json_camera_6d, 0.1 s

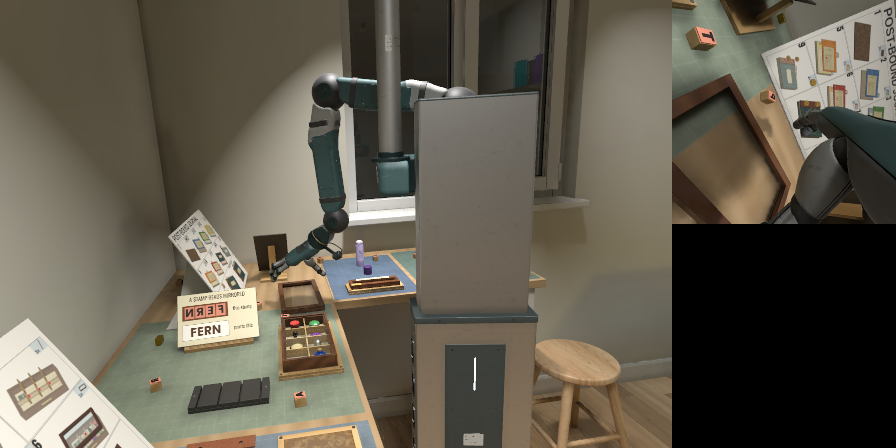R -118 170 1282, -5 79 61, -98 8 -17, 96, tips 15 -32 112, 21 124 112, 4 125 113. Base. Camera 503, -5 -98 -21
{"arm": {"position": [-0.118, 0.170, 1.282], "rotation": [0.183, 0.608, -0.772, -0.982, 0.077, -0.172], "gripper": 0.096, "thumb": [0.015, -0.032, 0.112], "index": [0.021, 0.124, 0.112], "middle": [0.004, 0.125, 0.113]}, "base": [0.000, 0.000, 0.000]}

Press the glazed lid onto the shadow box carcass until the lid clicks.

{"arm": {"position": [-0.118, 0.170, 1.282], "rotation": [0.183, 0.608, -0.773, -0.982, 0.077, -0.172], "gripper": 0.096, "thumb": [0.015, -0.032, 0.112], "index": [0.021, 0.125, 0.112], "middle": [0.004, 0.125, 0.113]}, "base": [0.000, 0.000, 0.000]}
